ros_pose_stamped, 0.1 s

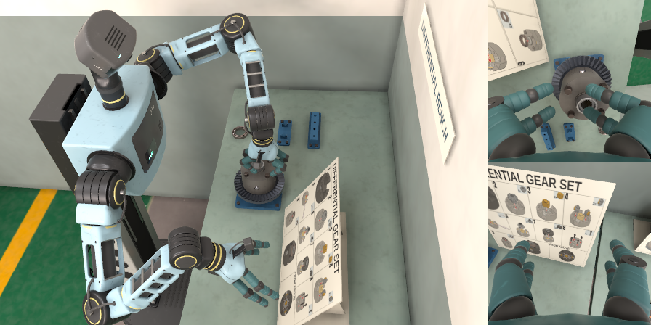R 469 -340 260, 69 19 -70, 27 -96 0, 112, tips 18 -66 131, 19 65 131, -19 65 132, -19 -66 131. L 422 49 161, 0 0 -100, -99 10 0, 38, tips 19 27 111, 19 -28 113, -19 -28 112, -19 28 112. Base. Camera 576 -836 1223, -16 64 -75, 99 14 -8
right_pose: {position: {x: 0.4690, y: -0.3403, z: 0.2598}, orientation: {x: -0.914, y: -0.124, z: -0.382, w: 0.052}}
right_gripper: {position: 0.1117}
right_thumb: {thumb_x: 0.0185, thumb_y: -0.0655, thumb_z: 0.1312}
right_index: {index_x: 0.0186, index_y: 0.0655, index_z: 0.1310}
right_middle: {middle_x: -0.0186, middle_y: 0.0653, middle_z: 0.1316}
right_ring: {ring_x: -0.0186, ring_y: -0.0658, ring_z: 0.1312}
left_pose: {position: {x: 0.4223, y: 0.0488, z: 0.1606}, orientation: {x: 0.670, y: -0.743, z: -0.001, w: 0.000}}
left_gripper: {position: 0.0382}
left_thumb: {thumb_x: 0.0187, thumb_y: 0.0266, thumb_z: 0.1112}
left_index: {index_x: 0.0186, index_y: -0.0278, index_z: 0.1126}
left_middle: {middle_x: -0.0186, middle_y: -0.0276, middle_z: 0.1123}
left_ring: {ring_x: -0.0186, ring_y: 0.0276, ring_z: 0.1123}
base: {forward: 0.0000, left: 0.0000, turn_left: 0.000}

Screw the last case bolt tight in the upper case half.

right_pose: {position: {x: 0.4690, y: -0.3405, z: 0.2597}, orientation: {x: -0.914, y: -0.124, z: -0.383, w: 0.052}}
right_gripper: {position: 0.1112}
right_thumb: {thumb_x: 0.0184, thumb_y: -0.0657, thumb_z: 0.1312}
right_index: {index_x: 0.0186, index_y: 0.0652, index_z: 0.1309}
right_middle: {middle_x: -0.0186, middle_y: 0.0652, middle_z: 0.1315}
right_ring: {ring_x: -0.0186, ring_y: -0.0656, ring_z: 0.1312}
left_pose: {position: {x: 0.4254, y: 0.0508, z: 0.1601}, orientation: {x: 0.749, y: -0.662, z: -0.002, w: 0.000}}
left_gripper: {position: 0.0244}
left_thumb: {thumb_x: 0.0187, thumb_y: 0.0186, thumb_z: 0.1092}
left_index: {index_x: 0.0186, index_y: -0.0198, index_z: 0.1096}
left_middle: {middle_x: -0.0186, middle_y: -0.0186, middle_z: 0.1093}
left_ring: {ring_x: -0.0186, ring_y: 0.0186, ring_z: 0.1093}
base: {forward: -0.0001, left: 0.0000, turn_left: 0.000}
